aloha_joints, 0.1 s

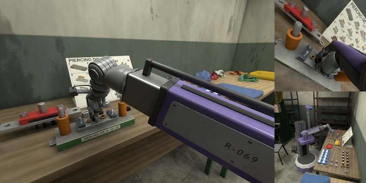R joints -68 106 64 -16 -73 26, 316 572 61, 0 0 -100, 74 67 0, 22, tips 15 28 122, 24 65 123, 6 65 123, -9 31 78, -18 32 70. Torso joints 471. Base. Camera -103 337 323, 93 14 -33, 15 -99 0
[-1.192, 1.853, 0.064, -0.283, -1.269, 0.458, 0.23, 0.015, 0.028, 0.122, 0.024, 0.065, 0.123, 0.006, 0.065, 0.123, -0.009, 0.031, 0.078, -0.018, 0.032, 0.070, 0.471, 0.000, 0.000, 0.000]

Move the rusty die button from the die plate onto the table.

[-1.191, 1.851, 0.063, -0.284, -1.267, 0.459, 0.16, 0.015, 0.032, 0.122, 0.024, 0.061, 0.123, 0.006, 0.062, 0.123, -0.009, 0.031, 0.078, -0.018, 0.032, 0.071, 0.471, 0.000, 0.000, 0.000]
